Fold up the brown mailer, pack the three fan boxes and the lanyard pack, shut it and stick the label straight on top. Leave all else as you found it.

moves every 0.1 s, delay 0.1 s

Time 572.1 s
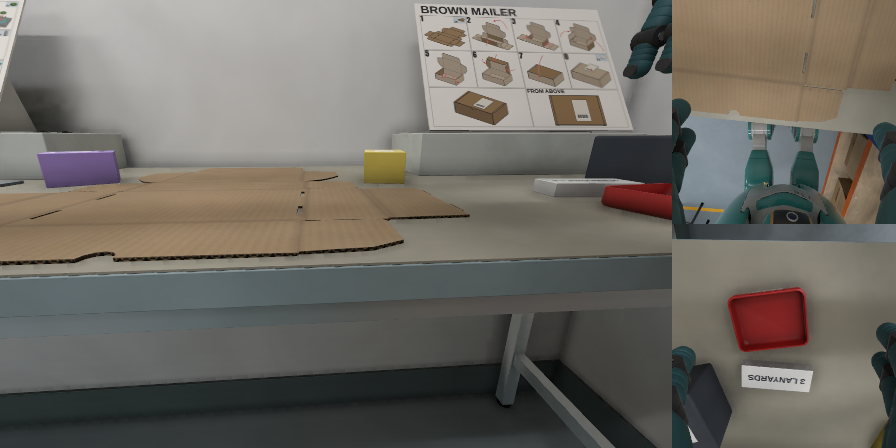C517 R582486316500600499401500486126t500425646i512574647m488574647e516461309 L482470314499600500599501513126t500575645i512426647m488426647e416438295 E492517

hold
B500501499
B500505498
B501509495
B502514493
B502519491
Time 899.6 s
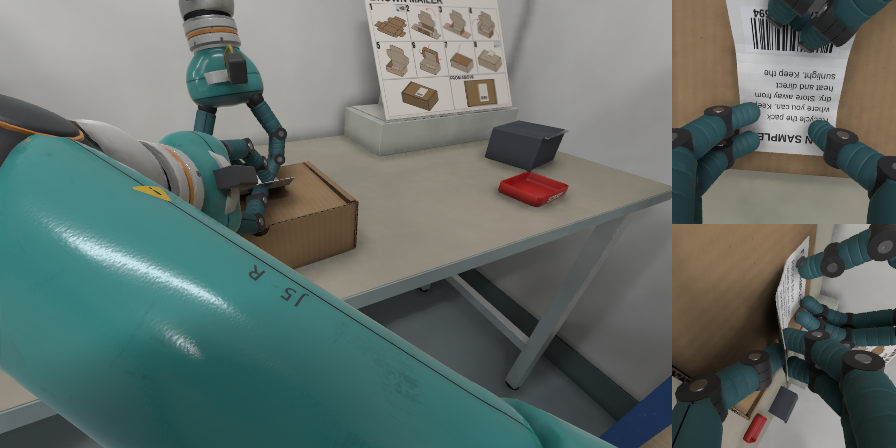C533 R478538327517542589476414545000t500494644i512504646m488506646e532536245 L470541344515597481411505454034t500526645i512475647m488475646e428477289 E500533

R500499501t500507497i500493497m500495498 Lt500501502
R499497501t500499500i500501500m500501500 Lm500499502
R499496502t500498500i500502500m500502500
R499495503t500497500i500503500m500503500
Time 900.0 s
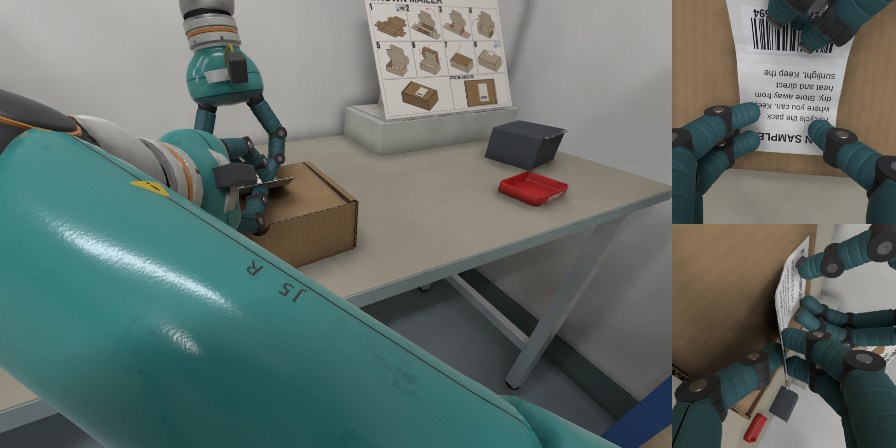C533 R478538327517542589476414545000t500492645i512506647m488507646e532536245 L470541344515597481411505454034t500526645i512475647m488475646e428476290 E500533

R499496503t500496500i500504500m500504500
R499496503t500486500i500514500m500512500
R499497503t500475500i500521500m500520501
R499497503t500472499i500520500m500519501 Lm500498501
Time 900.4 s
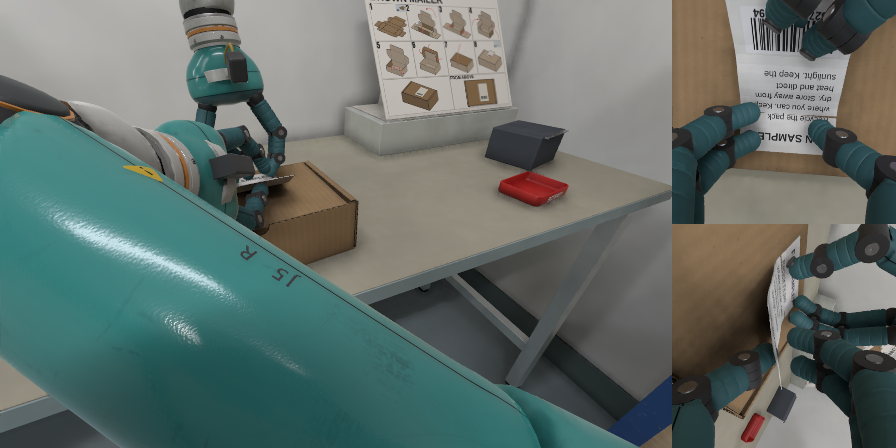C533 R477536328517541590476414544013t500484645i512514647m488515646e531535246 L470541344515597481411505454034t500526646i512475647m488475647e428476290 E500533

R499497503t500477498
R500497503t500485498
R500498502
R500498501t500492500
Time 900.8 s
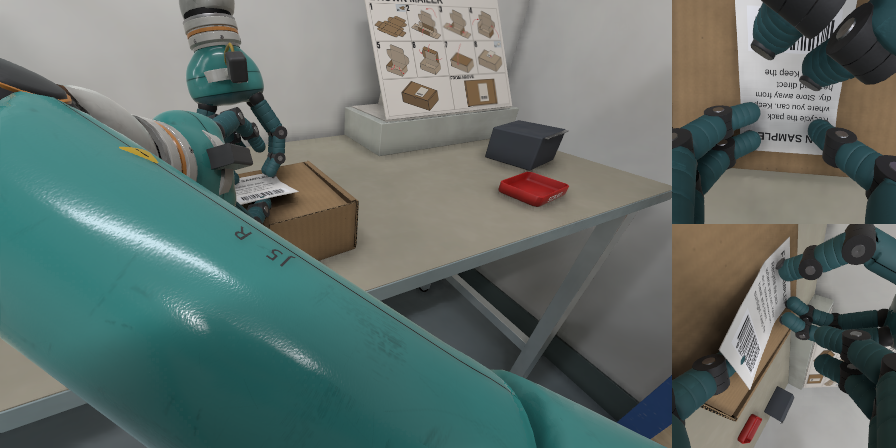C533 R477535329517541590476413544051t500462643i512530647m488530647e531535246 L470541344515597481412505454034t500526646i512475647m488475647e428476290 E500533

R500498501t500495501i500501500 Lt500502501
R499498502t500497502 Lm500497501
R499497502t500500502
R499497503t500503502
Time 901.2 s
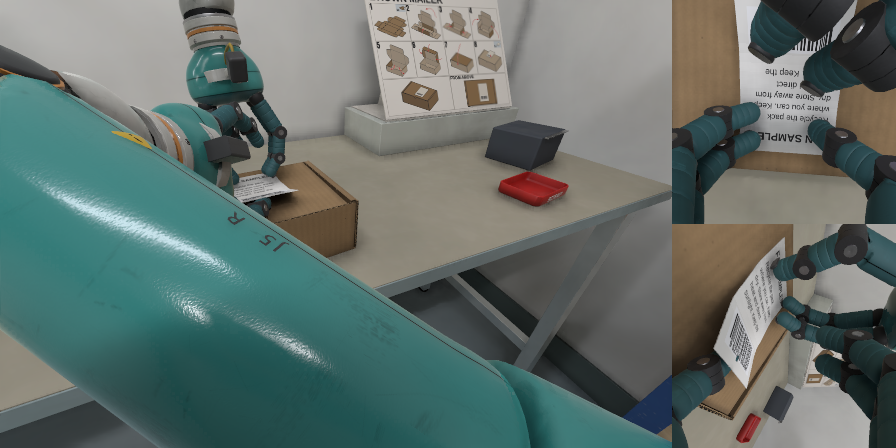C533 R476534329517541590476414544056t500458645i512531647m488531647e530534247 L470541344515597481412505454034t500526646i512475647m488475647e428476290 E500533

Rt500505501
Rt500506501
Rt500505500
Rt500505500
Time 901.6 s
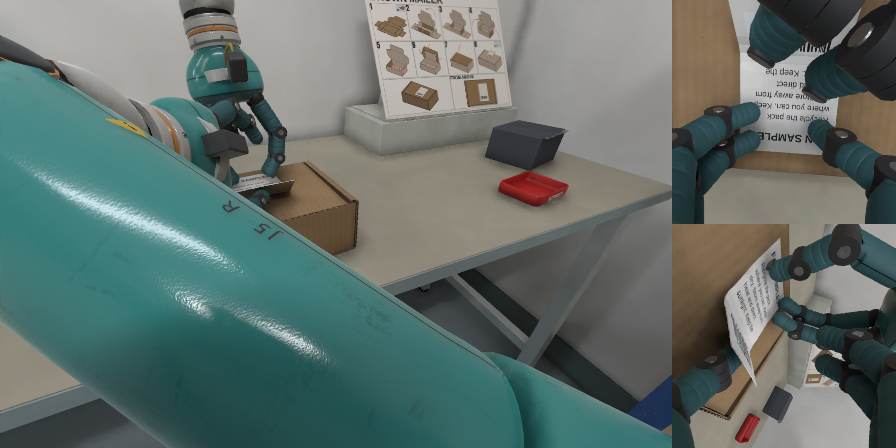C533 R476533330517541590476414544052t500462646i512531647m488531647e530534247 L470541344515597481412505454034t500526646i512475647m488475647e428476290 E500533

Rt500505499 Lt500502500
R501500500 Lm500496501
R502500498t500504499
R502500497t500504499 Lt500502501
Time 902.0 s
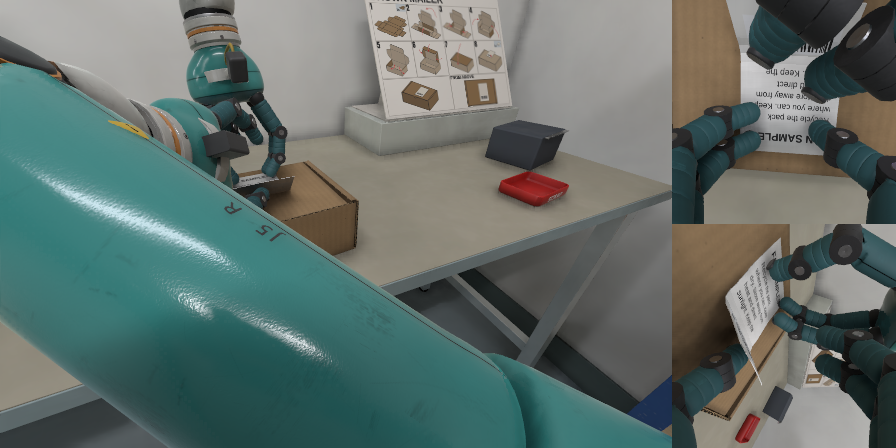C533 R476533330517541590476414544048t500465646i512531647m488531647e530534247 L470541344515597481412505454034t500527645i512475647m488475646e428476290 E500533

R502499497
R502499497t500505499
R502499496
Rt500506499 Lm500495502
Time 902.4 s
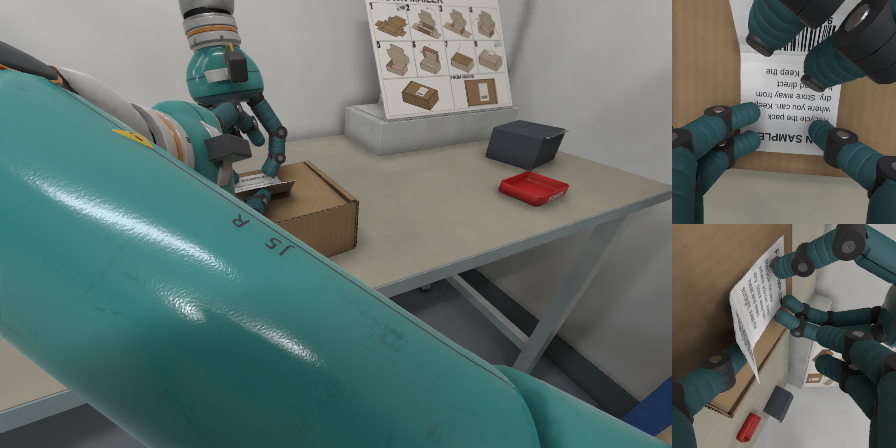C533 R477533329517541590476413544048t500465646i512531647m488531647e531534246 L470541344516597481412505454034t500527645i512475647m488475646e427476289 E500533

hold
R501498498
hold
Rt500505498
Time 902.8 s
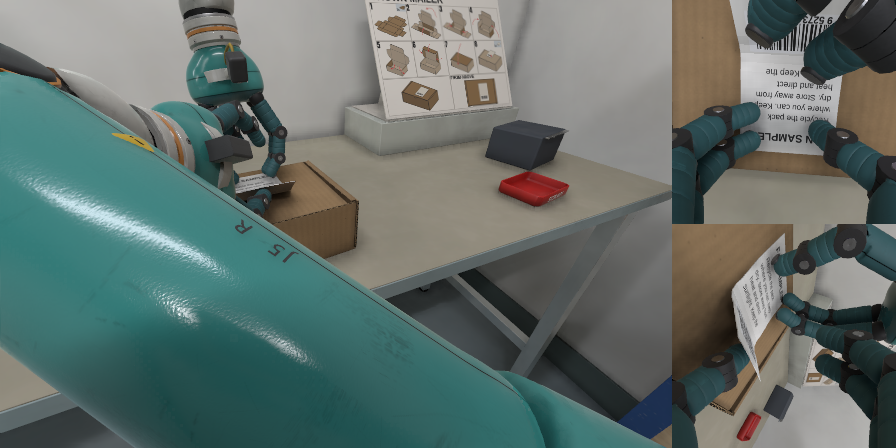C533 R477533328517541590476413544047t500467646i512531647m488531647e531535246 L470541344516597481412505454034t500527645i512475647m488475646e427476289 E500533

R502499497 Lt500502502m500494502
R503498495
R503497493
R504497492
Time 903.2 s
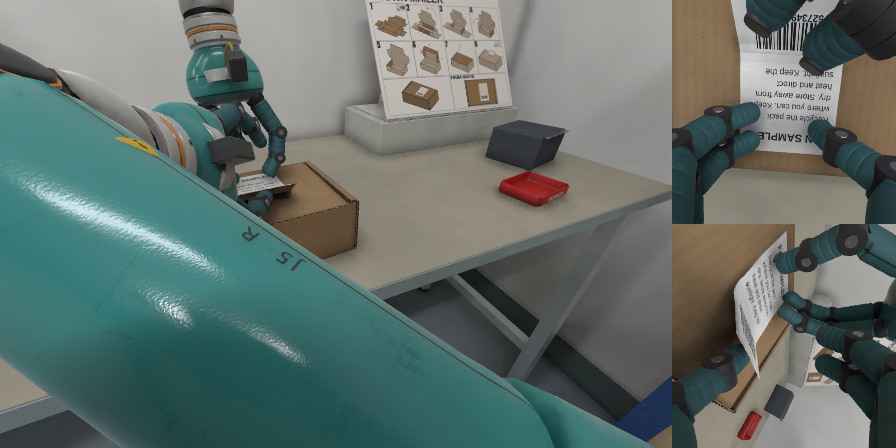C533 R478533327517541590476413544047t500467646i512531647m488531647e531535245 L470541344515597481412505454034t500526646i512475647m488475647e428476289 E500533

R504498491 Lt500503501
R504498491 L498510500
R504498489 Lm500497501
R505497488 Lm500498501
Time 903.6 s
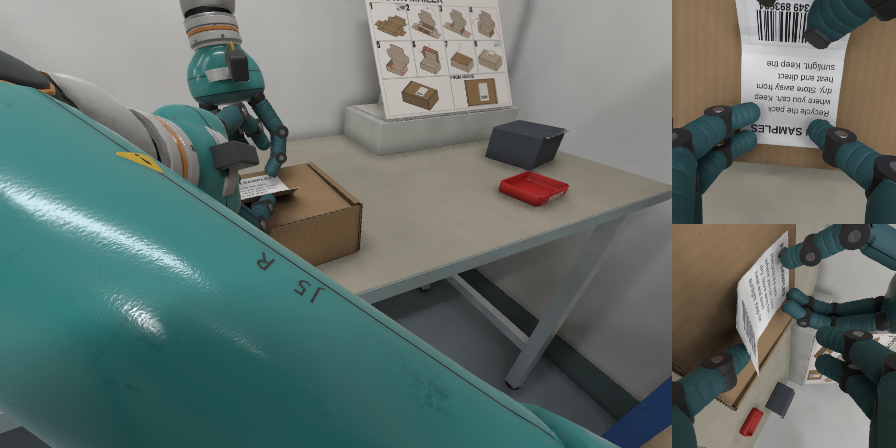C533 R479533324517541590477413544047t500467646i512531647m488531647e533537244 L470540344516597481412505454035t500526646i512475647m488472647e428476289 E500533

Rt500505498
R501501498t500499501 Lt500504501m500500501
Rt500497501 Lm500501500
R499501501
